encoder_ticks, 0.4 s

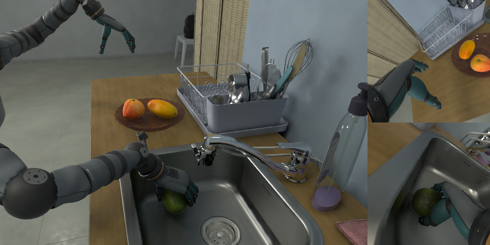R joints 62 40 -83 84 -141 51 -112, 556 -151 40, 1 14 -99, 99 -12 0, 69, tips 16 5 124, 21 90 125, 4 89 125, -13 87 122, -27 86 109. L joints 88 74 -53 98 80 -91 21, 456 353 358, 0 0 -100, -100 0 0, 96, tips 15 12 123, 21 -106 124, 4 -106 125, -13 -107 122, -28 -104 102. Torso joints 661. Camera 399 -733 615, 26 84 -47, 96 -28 2
2754,2501,1106,2998,441,2625,779,69,16,5,124,21,90,125,4,89,125,-13,87,122,-27,86,109,3048,2889,1448,3168,2957,1016,2287,96,15,12,123,21,-106,124,4,-106,125,-13,-107,122,-28,-104,102,661

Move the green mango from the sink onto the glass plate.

2833,2590,1137,3149,515,2736,767,54,16,35,121,20,74,125,4,79,124,-12,83,122,-27,86,109,3048,2890,1448,3169,2957,1016,2288,96,15,12,123,21,-106,124,4,-106,125,-13,-107,122,-28,-104,102,661
